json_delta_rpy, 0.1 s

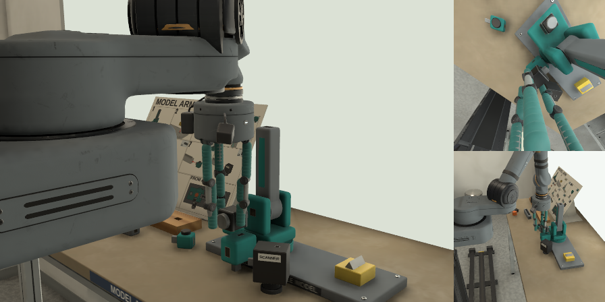R 431 152 105, 0 0 -100, 100 -1 0, 40. Base. Camera -136 -424 373, 69 70 -19, 71 -71 -1

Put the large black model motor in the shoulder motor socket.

{"arm": {"grip": 0.29}}
